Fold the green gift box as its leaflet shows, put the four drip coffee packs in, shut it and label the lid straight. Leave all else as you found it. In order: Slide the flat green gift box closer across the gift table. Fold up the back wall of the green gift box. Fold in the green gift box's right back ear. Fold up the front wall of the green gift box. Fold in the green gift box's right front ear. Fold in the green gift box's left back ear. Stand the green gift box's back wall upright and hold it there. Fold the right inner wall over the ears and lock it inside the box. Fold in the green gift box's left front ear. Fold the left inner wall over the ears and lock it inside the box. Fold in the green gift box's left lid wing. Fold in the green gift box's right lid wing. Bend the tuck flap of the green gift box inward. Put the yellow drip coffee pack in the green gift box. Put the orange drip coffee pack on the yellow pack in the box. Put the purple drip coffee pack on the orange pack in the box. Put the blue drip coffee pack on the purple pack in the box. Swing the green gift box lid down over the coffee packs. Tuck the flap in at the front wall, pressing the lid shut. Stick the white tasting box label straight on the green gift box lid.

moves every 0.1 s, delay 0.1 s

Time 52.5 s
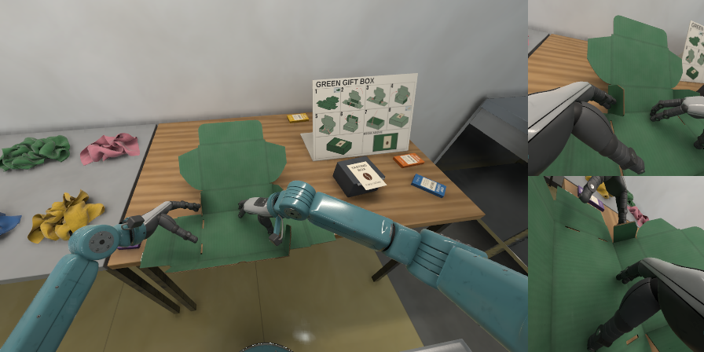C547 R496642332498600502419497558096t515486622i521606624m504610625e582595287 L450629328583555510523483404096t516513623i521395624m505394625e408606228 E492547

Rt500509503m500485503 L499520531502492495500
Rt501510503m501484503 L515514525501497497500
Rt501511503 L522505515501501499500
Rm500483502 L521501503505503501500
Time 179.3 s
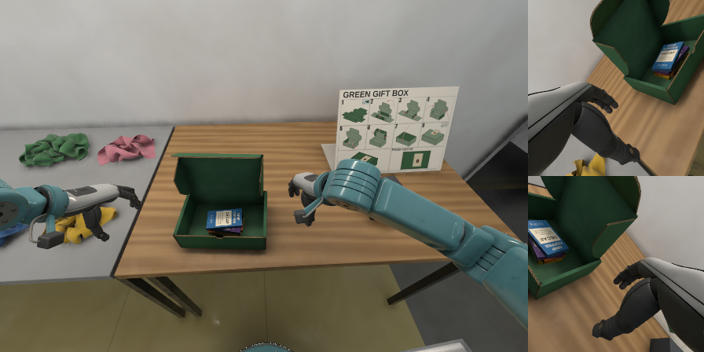C547 R532612330500600500470500596078t515500624i521593626m504593626e605585281 L415610317500600500464500407078t515500624i521407625m504407625e374569230 E492547

R559496526500498499500
R559496525500498500500
R547496520e529471484
R524498510
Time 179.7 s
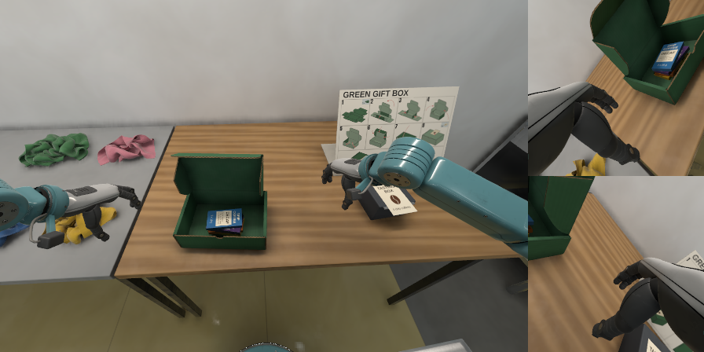C547 R555610340500600500468500595078t515500624i521593626m504593626e620573273 L415610317500600500464500407078t515500624i521407625m504407625e374569230 E492547

hold
hold
R499500500
hold
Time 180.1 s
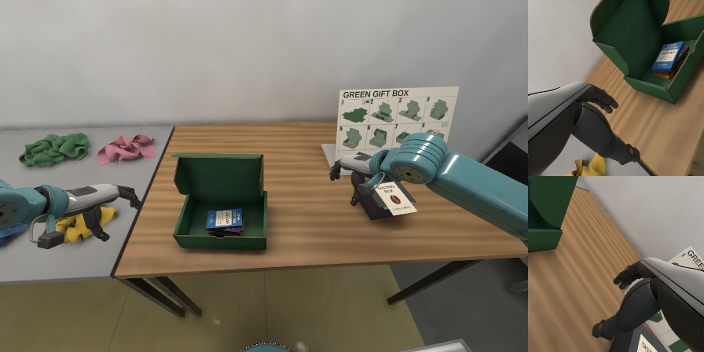C547 R556610341500600500468500595078t515500624i521593626m504593626e621571273 L415610317500600500464500407078t515500624i521407625m504407625e374569230 E492547

hold
R487507504495495509500t500494500i500506500m500506500 L513478511501498499500t500505500i500494500m500494500
R474514509491491518500t500489499i500509500m500511500 L526456522503497499500t500507500i500493500m500492500
R469517513489490522500t500489498i500508499m500512499 L533444527504496499500t500506500i500494500
R469517512489490522500i500506499 L534446527503495499500
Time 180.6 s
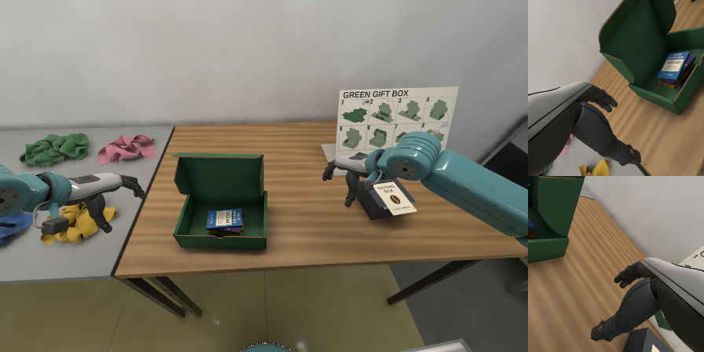C547 R551613343488599493462502593090t515494624i522599626m504599626e619574275 L421601321501600502466502406088t515505624i521402625m504402626e376571237 E492547

R468516511489490523500m500503500 L536449527503496499500
R468517512489491523500t500499500 L541453529503497499500
R468517513489491523500i500503499 L547461530503497499500
R468518512489490522500 L552469531
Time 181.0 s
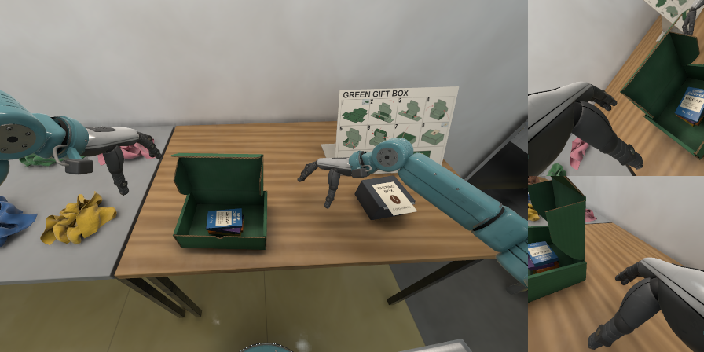C547 R536619347460588474449502586096t515488623i522603625m504607625e609582280 L436580333502600507472507404093t515507624i521399625m504399625e386570260 E492547

R467518511489490522500 L557478531
R465518510490491521500 L560485530
R460518505493494516500 L560492529
R456517500496496509500 L558497526
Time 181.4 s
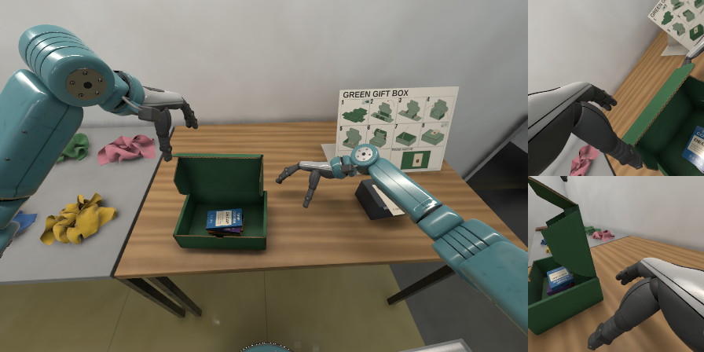C547 R519626351439563452436496577096t515488623i522605624m504606626e585590290 L462569347502600507474508404093t515507624i521399625m504399625e410563284 E492547

R455515496498498503500 L555506521
R458513495 L550513516
R474509496 L531511510
R490503498500501500500 L511505504
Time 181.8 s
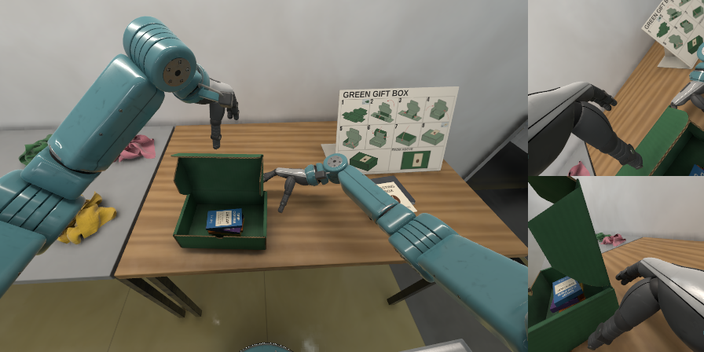C547 R501632349437558449434495575096t515488623i522605624m504606626e573592292 L484572355502600508473508404093t515507624i521399625m504399625e426562291 E492547

L500501500501500499500
hold
hold
R498500496 L500509492
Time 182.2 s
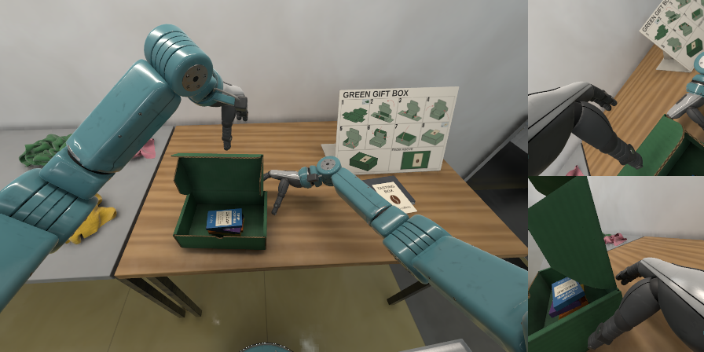C547 R500632349437558449435495576096t515488623i522605624m504606626e573593291 L485572356502600508474509404093t515507624i521399625m504399625e425562291 E492547

R494500492 L499516483501500499500
R491500489 L498521471502501498500e481521486
R492500490 L498521464503502496500
R495500493 L498523461503502495500
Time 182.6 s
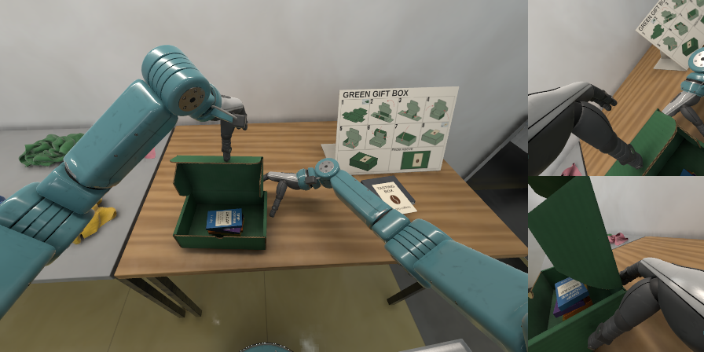C547 R498632346437558449435495576096t515488623i522605624m504606626e574594289 L484578349504599510473511404093t515507624i521399625m504399625e421568287 E492547

L499525462503502495500
L499529464503503495500
L499532467503503495500
L499537470502502496500
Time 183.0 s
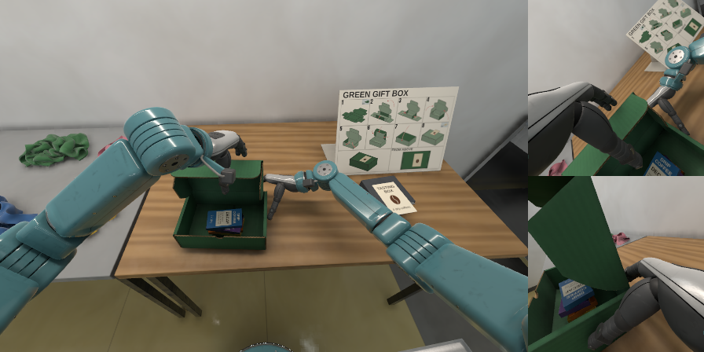C547 R497632345437559449435495576096t515488623i522605624m504606626e575595289 L484588333513598517471521407095t515507625i521398625m504396625e410582274 E492547

L500547474499502498500m500504501
L501554483495504500500m500508503
L503556492491506501500i501505502m501512504
Ri503491504 L505550502489510501500i501504502m501512504
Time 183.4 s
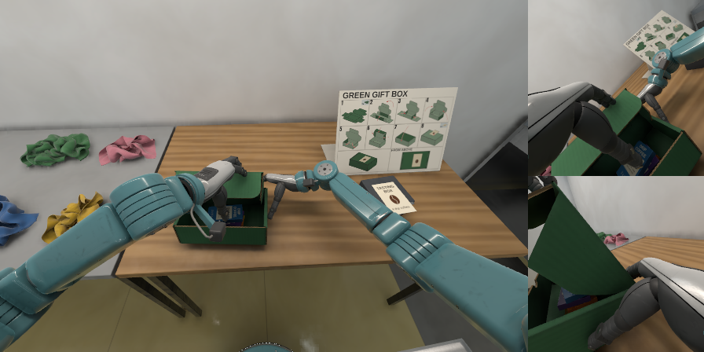C547 R498633346436559450436495577096t515487623i517615620m504607626e575595290 L485599323520595525468531410096t515507624i521398625m504394623e405591262 E492547

Ri504485507 L505540512490514501500e494494502
Ri502494502 L508519515493517497500i499502500m500499499
L507513514494516497500t498494502m500499500
R500501499i503495502 L505508510496511498500t497497501i500501500m500501500
